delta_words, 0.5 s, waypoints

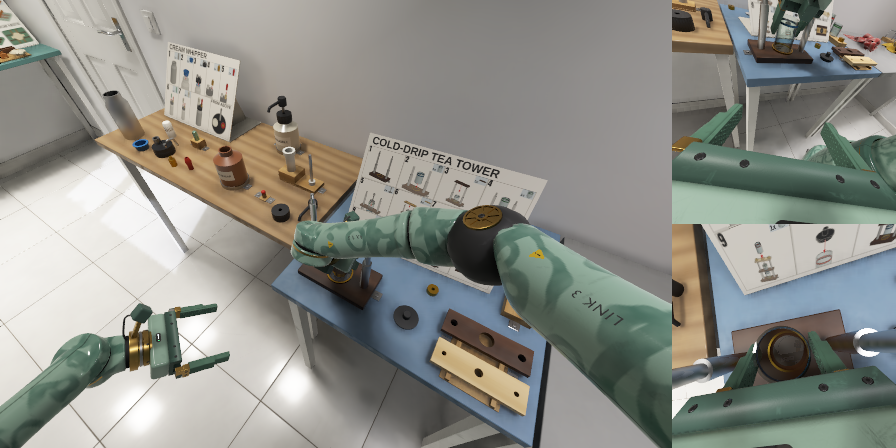R 14 589 413, 26 86 43, 86 1 -52, 66. L -255 604 236, 81 42 41, 47 -5 -88, 110. Base. Head 2 48. Camera 660, 0 74 67, 100 0 0

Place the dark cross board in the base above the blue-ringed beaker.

R left 11 up 9 near 20 open 7 L right 0 B500500500 E499500
